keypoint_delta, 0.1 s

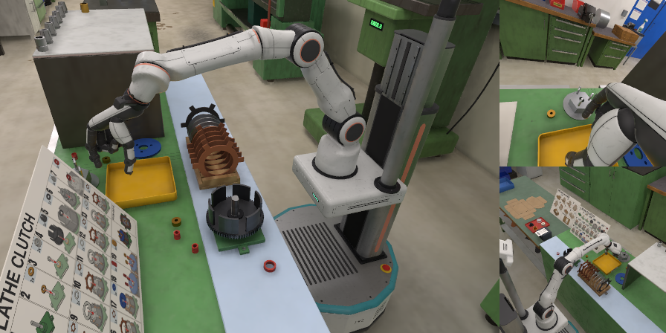R -358 575 782, 0 97 -23, -94 7 33, 52, tips 21 16 177, 21 117 178, 9 62 106, -14 57 93, -30 55 85. Base. Camera 1498, 2 59 81, 100 -4 0

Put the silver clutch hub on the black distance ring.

R485516521463499482481492501t500500499i500500500m500500500r500500499l500500500 B500500500
